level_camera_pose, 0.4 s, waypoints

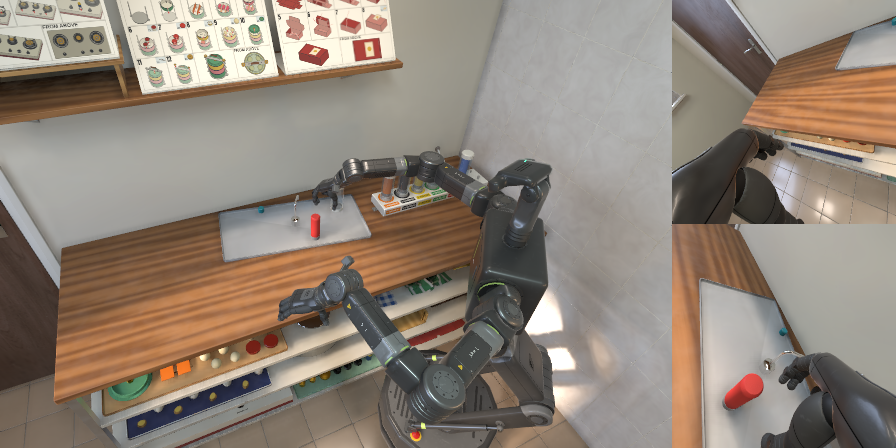R 4 1072 1285, 2 100 0, -89 1 46, 63, tips 15 8 125, 24 85 125, 6 86 125, -10 40 66, -22 39 59. L -42 956 663, 0 100 0, 95 0 -31, 96, tips 15 12 123, 21 -106 124, 4 -106 125, -13 -107 122, -28 -104 102. Base. Camera 2064, 3 68 74, 100 -4 0
R501768571502600500411501546063t500500500i500500500m500500500r500500500l500500500 L490739416500600500595500469096t500500500i500500500m500500500r500500500l500500500 B500500500

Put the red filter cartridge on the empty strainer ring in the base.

R490773566500600500406500533063
